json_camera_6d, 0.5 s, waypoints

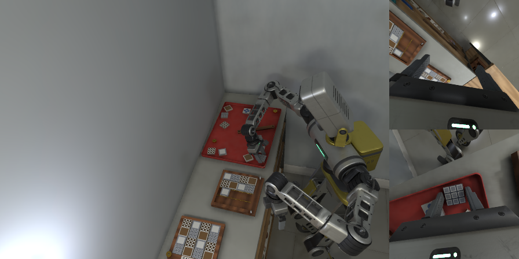R 377 155 1809, 45 72 52, -44 69 -57, 52. L 317 329 1260, 16 69 71, 19 68 -71, 110. Base. Camera 1466, -16 -69 -71
{"right": {"position": [0.377, 0.155, 1.809], "rotation": [0.773, -0.027, -0.634, -0.444, 0.691, -0.570], "gripper": 0.052}, "left": {"position": [0.317, 0.329, 1.260], "rotation": [0.968, -0.250, 0.019, 0.189, 0.681, -0.708], "gripper": 0.110}, "base": [0.000, 0.000, 0.000]}

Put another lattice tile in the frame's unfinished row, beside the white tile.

{"right": {"position": [0.377, 0.155, 1.810], "rotation": [0.773, -0.027, -0.634, -0.444, 0.691, -0.570], "gripper": 0.035}, "left": {"position": [0.318, 0.329, 1.260], "rotation": [0.968, -0.250, 0.018, 0.190, 0.681, -0.708], "gripper": 0.110}, "base": [0.000, 0.000, 0.000]}
